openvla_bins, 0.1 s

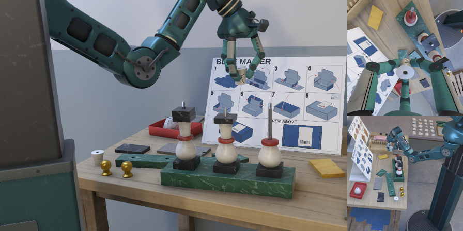R 167 -104 994, 11 95 28, -99 11 1, 26, tips 0 -21 152, 18 11 151, -19 11 152. Base. Camera 428, -6 -97 -25

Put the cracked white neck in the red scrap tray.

119 128 148 128 116 123 19 128 128 128 128 128 128 128 128 128 128 128 128
